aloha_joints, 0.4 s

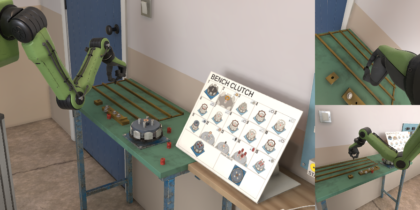R joints 18 10 110 -92 16, 546 -232 119, -1 0 -100, 96 -27 0, 2, tips 18 34 106, 19 57 108, 7 44 67, -10 41 60. Torso joints 714. Base. Camera -1140 -1233 844, 83 39 -40, 43 -90 1
[0.306, 0.176, 1.919, -1.607, 0.272, 0.02, 0.018, 0.034, 0.106, 0.019, 0.057, 0.108, 0.007, 0.044, 0.067, -0.010, 0.041, 0.060, 0.714, 0.000, 0.000, 0.000]

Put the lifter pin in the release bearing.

[0.304, 0.179, 1.922, -1.606, 0.272, 0.00, 0.018, 0.036, 0.105, 0.019, 0.054, 0.106, 0.007, 0.044, 0.067, -0.010, 0.041, 0.060, 0.714, 0.000, 0.000, -0.022]
